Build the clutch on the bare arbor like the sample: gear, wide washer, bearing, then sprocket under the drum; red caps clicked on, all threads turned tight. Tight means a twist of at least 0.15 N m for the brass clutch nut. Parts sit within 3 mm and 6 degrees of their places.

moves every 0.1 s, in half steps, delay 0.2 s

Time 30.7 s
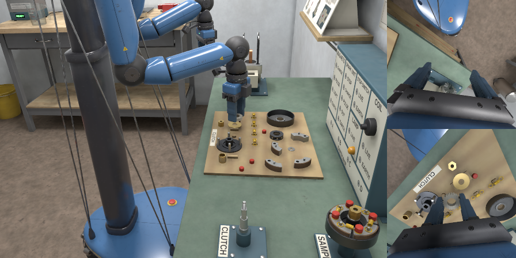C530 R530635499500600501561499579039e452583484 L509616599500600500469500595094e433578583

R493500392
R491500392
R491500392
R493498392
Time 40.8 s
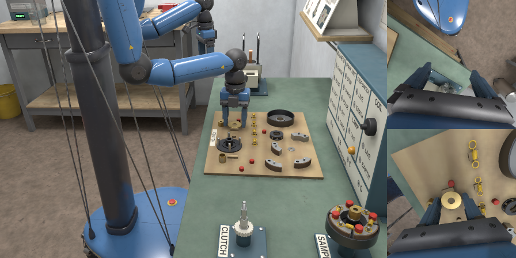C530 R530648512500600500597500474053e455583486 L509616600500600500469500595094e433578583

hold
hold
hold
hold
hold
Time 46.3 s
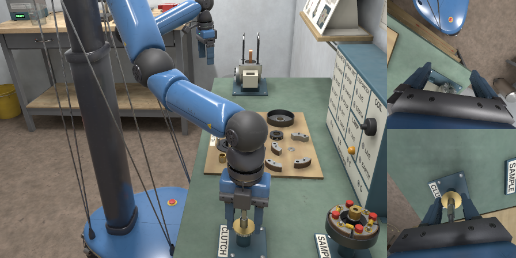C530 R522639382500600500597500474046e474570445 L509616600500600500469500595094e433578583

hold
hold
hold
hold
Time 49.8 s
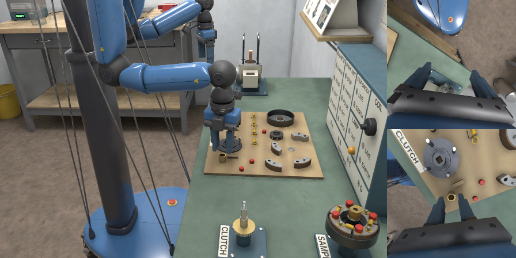C530 R516640460500600500592500462033e440583484 L509616600500600500469500595094e433578583

R500526500
R500522500
R500514500
hold
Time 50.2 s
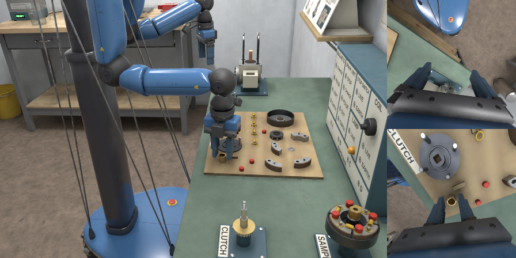C530 R516646460499600500592501462033e440583484 L509616600500600500469500595094e433578583

hold
R500500500500500500479
hold
hold
hold
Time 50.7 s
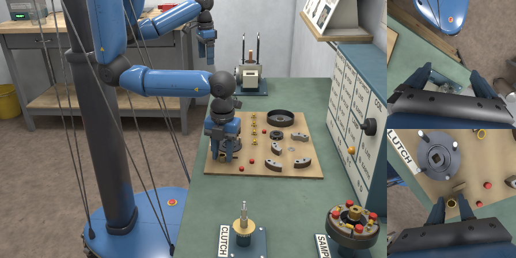C530 R516647460499600500592501462033e440583484 L509616600500600500469500595094e433578583

hold
hold
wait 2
R500484500
R500468498
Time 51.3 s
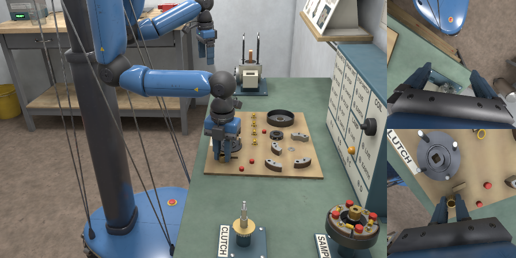C530 R516647460499600500592501462022e440583484 L509616600500600500469500595094e433578583

R500450488
R501438471
R504454439
R508478410
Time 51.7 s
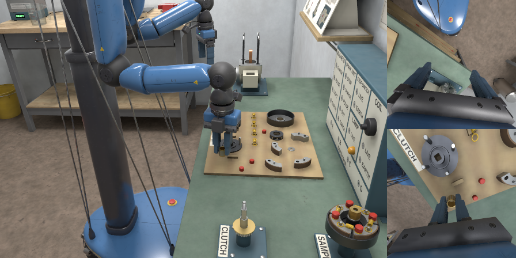C530 R516639458500600500592500462022e440583484 L509616600500600500469500595094e433578583

R508484397
R508478397
R508466399
R507456404
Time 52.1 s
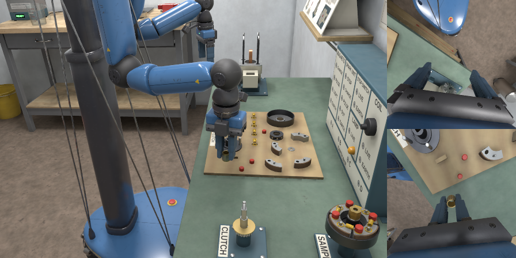C530 R517633439500600501592501461022e449583481 L509616600500600500469500595094e433578583

R507450408
R508448410
R507452406
R507460404
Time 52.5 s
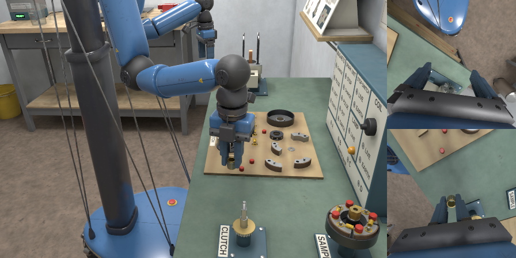C530 R519623417500600500592501462022e460581471 L509616600500600500469500595094e433578583

R507474404
R507490406
R507500418
R506502434
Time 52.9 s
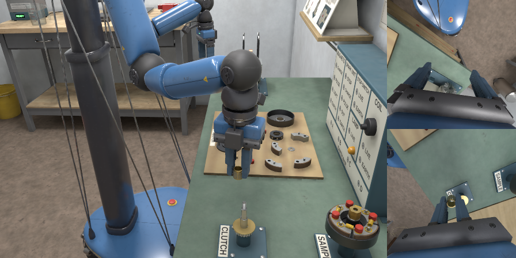C530 R521616396499600501592501462022e470576456 L509616600500600500469500595094e433578583

R503504455
R501504471
R500502486
hold
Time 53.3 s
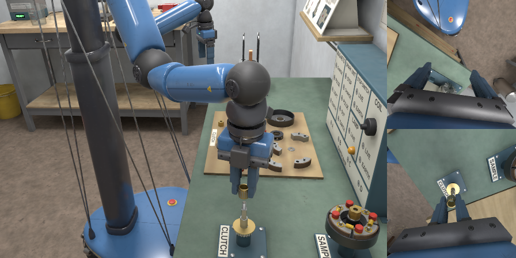C530 R522617383499600501592501462022e474571446 L509616599500600500469500595094e433578583

hold
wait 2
R500510502
R500524500
R500540500
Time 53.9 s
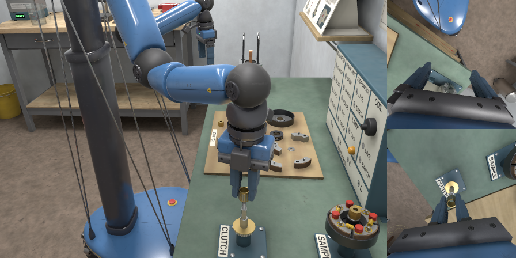C530 R522617382499600500592501462022e475570445 L509616600500600500469500595094e433578583

R500548500
R500542500
R500530500
R500520500
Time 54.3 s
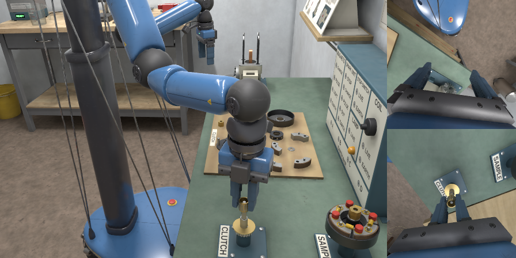C530 R522625382499600500592501462022e474571445 L509616600500600500469500595094e433578583

R500514500
R500520500
R500526500
R500522500
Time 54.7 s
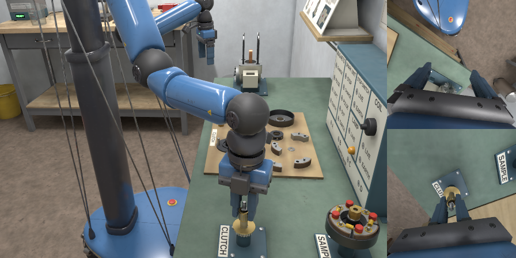C530 R522630382499600500592501462022e474571446 L509616600500600500469500595094e433578583

R500516500
hold
hold
R500502500500500500511
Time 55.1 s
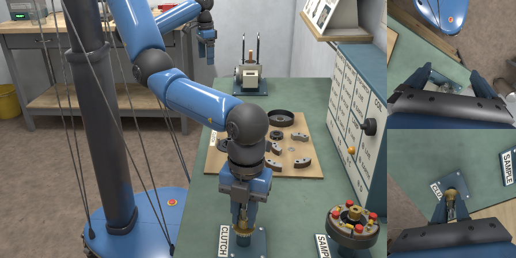C530 R522635382499600500592501462022e474571445 L509616600500600500469500595094e433578583

hold
hold
hold
hold
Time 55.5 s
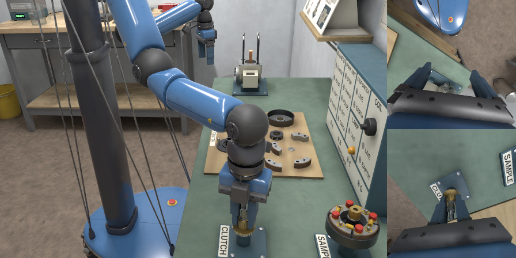C530 R522636382499600500592501462030e474570445 L509616600500600500469500595094e433578583

hold
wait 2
R500484500
R500466500
R500442500
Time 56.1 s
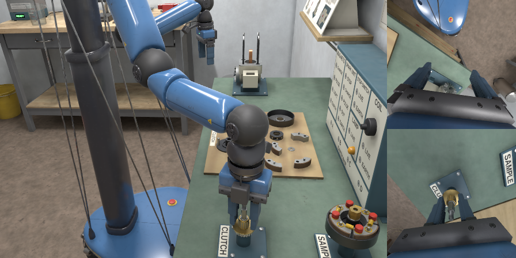C530 R522636382499600500592501462033e474570445 L509616600500600500469500595094e433578583

R501426506
R508430527500498500500
R519450552500496500500
R529480576500494500500
